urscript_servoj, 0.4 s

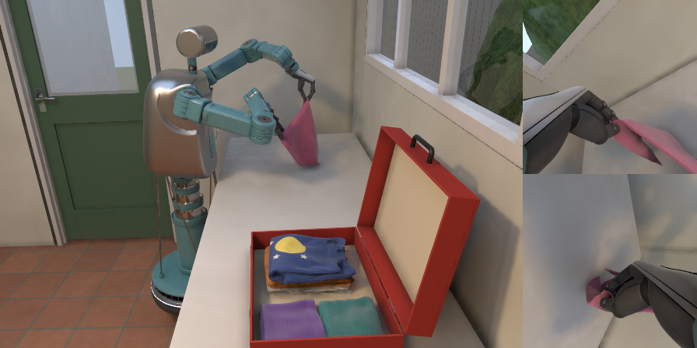R joints 81 22 -78 125 40 -96 5, 457 -45 167, 49 -43 -75, 34 90 -29, 0, tips 17 42 123, 21 56 125, 5 54 123. L joints 127 14 -102 86 79 -83 85, 579 46 315, 0 0 -100, -97 -22 0, 0, tips 16 -41 123, 22 -54 125, 5 -53 124. Torso joints 261. Base. Camera 293 -1876 749, 3 92 -38, 100 -5 -5
servoj([1.4131, 0.3888, -1.3535, 2.1872, 0.6991, -1.6713, 0.0951]) # right
rq_move(255) # right
set_thumb([0.017, 0.042, 0.123]) # right
set_index([0.021, 0.056, 0.125]) # right
set_middle([0.005, 0.054, 0.123]) # right
servoj([2.2087, 0.2494, -1.7766, 1.5074, 1.3852, -1.4496, 1.4811]) # left
rq_move(255) # left
set_thumb([0.016, -0.041, 0.123]) # left
set_index([0.022, -0.054, 0.125]) # left
set_middle([0.005, -0.053, 0.124]) # left
set_torso([0.261])
set_base([0.000, 0.000, 0.0000])

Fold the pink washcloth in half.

set_thumb([0.017, 0.060, 0.115]) # right
set_index([0.020, 0.043, 0.120]) # right
set_middle([0.005, 0.050, 0.121]) # right
set_thumb([0.018, -0.059, 0.115]) # left
set_index([0.020, -0.040, 0.119]) # left
set_middle([0.005, -0.048, 0.121]) # left
